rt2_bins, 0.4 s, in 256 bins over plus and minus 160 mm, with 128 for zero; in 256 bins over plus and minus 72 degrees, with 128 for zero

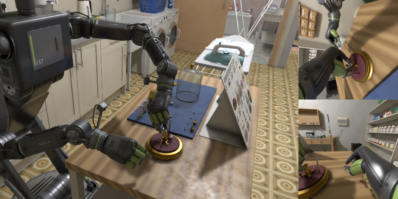R 589 -129 77, 58 50 -64, 82 -36 46, 0, tips 15 37 124, 16 57 126, 6 44 75, -10 40 66, -21 39 59. L 580 37 78, 41 -10 -91, 22 98 0, 5, tips 15 -33 124, 16 -60 126, 7 -45 66, -10 -42 58, -21 -41 53. Base. Camera 814 -677 596, -34 81 -47, 91 41 6

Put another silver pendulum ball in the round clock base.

0 128 128 128 128 128 128 254 128 128 128 128 128 128 128 128 128 128 128 128 128 128 128 129 129 123 128 125 128 255 128 128 128 128 128 128 128 128 128 128 128 128 128 128 128 128 128 128
